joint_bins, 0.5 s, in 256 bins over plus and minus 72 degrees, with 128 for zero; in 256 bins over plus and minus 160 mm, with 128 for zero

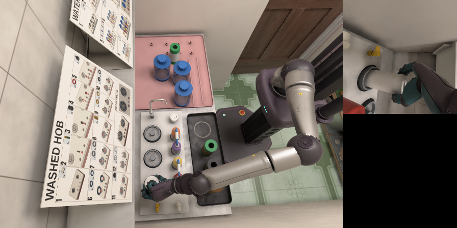R joints -66 79 -62 65 34 18 -21, 703 327 956, 45 -55 -70, 78 63 0, 50, tips 14 14 124, 24 80 125, 6 78 125, -10 43 56, -22 41 51. Torso joints 747. Base. Camera 663 402 1881, -8 -37 -92, -99 14 3

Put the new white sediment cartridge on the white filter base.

128 130 128 127 128 127 129 93 128 128 128 128 128 128 128 128 128 128 128 128 128 128 128 128 128 128 128
